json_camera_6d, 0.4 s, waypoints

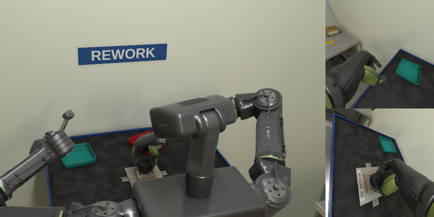R -64 198 1381, -5 89 45, -94 -20 29, 40, tips 14 18 124, 24 73 125, 6 74 125, -10 43 56, -22 42 51. L -362 155 1269, 12 44 89, 96 17 -21, 14, tips 15 -27 124, 15 -68 125, 6 -44 74, -10 -40 66, -21 -39 59. Base. Camera 867, 6 -89 -45
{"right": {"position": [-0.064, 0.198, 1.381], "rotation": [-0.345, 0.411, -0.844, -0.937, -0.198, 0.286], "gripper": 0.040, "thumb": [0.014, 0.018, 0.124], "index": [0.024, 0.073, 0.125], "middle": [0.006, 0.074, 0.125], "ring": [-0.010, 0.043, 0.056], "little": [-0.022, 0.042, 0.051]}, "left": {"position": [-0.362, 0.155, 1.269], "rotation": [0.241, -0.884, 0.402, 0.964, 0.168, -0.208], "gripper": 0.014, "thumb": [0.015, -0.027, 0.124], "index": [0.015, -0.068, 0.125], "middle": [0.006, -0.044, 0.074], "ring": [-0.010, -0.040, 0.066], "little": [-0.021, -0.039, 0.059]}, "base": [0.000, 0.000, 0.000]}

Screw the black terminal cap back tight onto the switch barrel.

{"right": {"position": [-0.063, 0.202, 1.382], "rotation": [-0.495, 0.380, -0.782, -0.868, -0.264, 0.421], "gripper": 0.025, "thumb": [0.020, 0.056, 0.112], "index": [0.022, 0.055, 0.120], "middle": [0.005, 0.055, 0.118], "ring": [-0.011, 0.042, 0.056], "little": [-0.022, 0.042, 0.051]}, "left": {"position": [-0.362, 0.155, 1.269], "rotation": [0.241, -0.883, 0.402, 0.964, 0.168, -0.208], "gripper": 0.014, "thumb": [0.015, -0.026, 0.124], "index": [0.016, -0.068, 0.125], "middle": [0.006, -0.044, 0.074], "ring": [-0.010, -0.040, 0.066], "little": [-0.021, -0.039, 0.059]}, "base": [0.000, 0.000, 0.000]}
